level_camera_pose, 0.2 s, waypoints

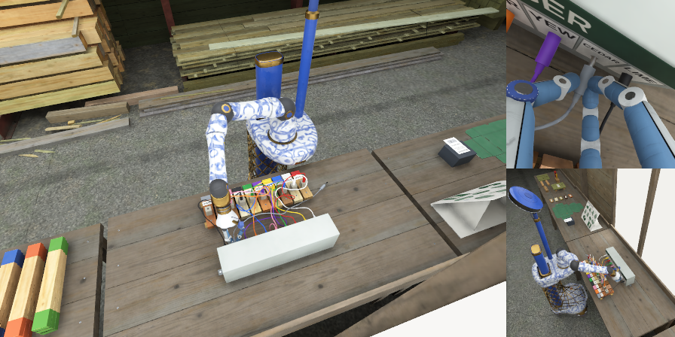R -115 1029 455, 16 87 -47, -95 1 -30, 5, tips 0 -22 146, 6 1 148, -3 1 146. Base. Camera 1092, -2 77 64, 100 3 0
R471757364516587453405501470005t500500500i500500500m500500500 B500500500

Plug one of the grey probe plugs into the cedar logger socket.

R472757361516587452404501470038t500530482i460480459m534481463
